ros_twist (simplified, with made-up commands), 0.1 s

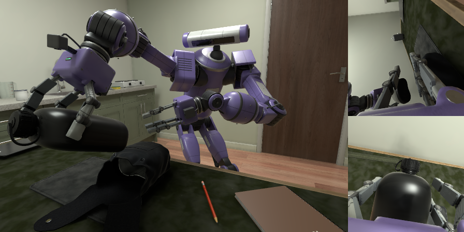R 732 -665 229, 40 -46 -79, -75 -66 0, 121. L 471 -439 165, 0 -98 -22, -3 22 -97, 35. Camera 1130 -546 329, -94 28 -22, 29 96 -3

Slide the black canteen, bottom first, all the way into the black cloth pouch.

right_twist: {linear: {x: 0.106, y: -0.010, z: -0.139}, angular: {x: -0.04, y: -0.05, z: 0.32}}
right_gripper: {position: 0.112}
left_twist: {linear: {x: -0.061, y: 0.035, z: -0.069}, angular: {x: 0.76, y: 0.14, z: -0.47}}
left_gripper: {position: 0.035}
